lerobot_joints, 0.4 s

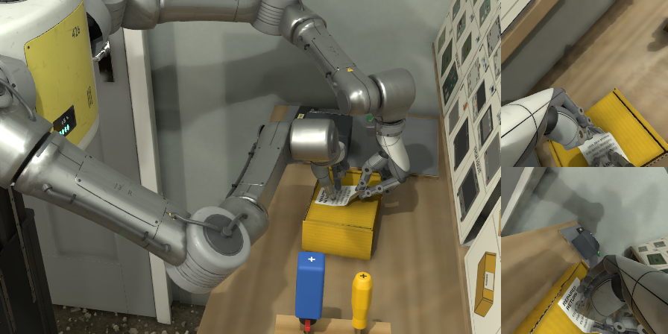R joints 56 5 -67 87 45 -51 -10, 562 269 91, 25 10 -96, -3 99 10, 13, tips 16 36 134, 26 65 135, 6 65 135, -11 44 71. L joints 67 52 -78 94 77 -78 50, 628 258 105, -58 11 -81, -81 6 58, 0, tips 18 -44 134, 27 -54 136, 6 -55 134, -11 -47 60. Torso joints 826. Base. Camera 613 -914 880, -16 83 -53, 98 18 -1
{"right_j1.pos": 55.7, "right_j2.pos": 5.2, "right_j3.pos": -67.0, "right_j4.pos": 86.5, "right_j5.pos": 45.5, "right_j6.pos": -51.2, "right_j7.pos": -10.1, "right_grip.pos": 13, "right_thumb_x.pos": 16.2, "right_thumb_y.pos": 36.2, "right_thumb_z.pos": 134.0, "right_index_x.pos": 25.8, "right_index_y.pos": 65.5, "right_index_z.pos": 135.3, "right_middle_x.pos": 6.4, "right_middle_y.pos": 65.5, "right_middle_z.pos": 135.0, "right_ring_x.pos": -10.6, "right_ring_y.pos": 43.7, "right_ring_z.pos": 71.2, "left_j1.pos": 67.1, "left_j2.pos": 51.9, "left_j3.pos": -77.7, "left_j4.pos": 94.4, "left_j5.pos": 77.1, "left_j6.pos": -77.9, "left_j7.pos": 50.5, "left_grip.pos": 0, "left_thumb_x.pos": 17.5, "left_thumb_y.pos": -44.3, "left_thumb_z.pos": 133.8, "left_index_x.pos": 27.1, "left_index_y.pos": -53.9, "left_index_z.pos": 135.7, "left_middle_x.pos": 5.8, "left_middle_y.pos": -55.0, "left_middle_z.pos": 134.5, "left_ring_x.pos": -11.1, "left_ring_y.pos": -47.1, "left_ring_z.pos": 60.0, "t1.pos": 825.8, "forward.pos": 0.0, "left.pos": 0.0, "turn_left.pos": 0.0}

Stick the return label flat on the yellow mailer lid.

{"right_j1.pos": 55.0, "right_j2.pos": 4.9, "right_j3.pos": -67.4, "right_j4.pos": 85.2, "right_j5.pos": 45.7, "right_j6.pos": -50.1, "right_j7.pos": -10.8, "right_grip.pos": 13, "right_thumb_x.pos": 16.0, "right_thumb_y.pos": 35.2, "right_thumb_z.pos": 134.6, "right_index_x.pos": 25.8, "right_index_y.pos": 65.6, "right_index_z.pos": 135.4, "right_middle_x.pos": 6.3, "right_middle_y.pos": 65.6, "right_middle_z.pos": 135.1, "right_ring_x.pos": -10.6, "right_ring_y.pos": 42.9, "right_ring_z.pos": 71.2, "left_j1.pos": 67.1, "left_j2.pos": 51.9, "left_j3.pos": -77.6, "left_j4.pos": 94.2, "left_j5.pos": 77.3, "left_j6.pos": -78.0, "left_j7.pos": 50.3, "left_grip.pos": 0, "left_thumb_x.pos": 16.5, "left_thumb_y.pos": -73.3, "left_thumb_z.pos": 118.8, "left_index_x.pos": 21.0, "left_index_y.pos": -38.9, "left_index_z.pos": 128.7, "left_middle_x.pos": 5.8, "left_middle_y.pos": -43.0, "left_middle_z.pos": 127.5, "left_ring_x.pos": -11.1, "left_ring_y.pos": -47.1, "left_ring_z.pos": 60.0, "t1.pos": 824.5, "forward.pos": 0.0, "left.pos": 0.1, "turn_left.pos": 0.0}
